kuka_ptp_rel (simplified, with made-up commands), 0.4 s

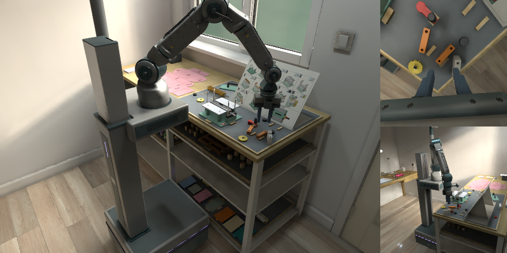R joints 56 42 12 103 -13 37 -84, 412 -372 116, 0 1 -100, 74 -67 -1, 35. Torso joints 587. Base. Camera -501 -1021 738, 51 68 -52, 79 -61 -2

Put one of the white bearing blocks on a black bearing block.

PTP_REL {A1 0.41, A2 4.55, A3 -1.46, A4 -6.10, A5 0.89, A6 1.05, A7 1.74}
GRIP(32.5)
